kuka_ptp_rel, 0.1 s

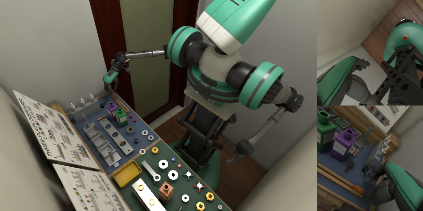R joints -39 36 49 113 63 -64 -19, 292 -536 948, 0 0 -100, 100 -6 0, 18, tips 15 30 124, 24 63 125, 6 63 125, -10 40 66, -21 39 60. L joints -57 16 9 135 -149 103 -89, 26 209 834, -37 -74 -56, 25 -66 71, 96, tips 15 12 123, 21 -106 124, 4 -106 125, -13 -107 122, -28 -104 102. Torso joints 369. Base. Camera 716 332 1846, -45 -47 -76, -72 70 0

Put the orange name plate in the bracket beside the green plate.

R: PTP_REL {A1 0.10, A2 -0.16, A3 -0.46, A4 -0.37, A5 -0.19, A6 0.46, A7 -0.27}
R: GRIP(17.3)
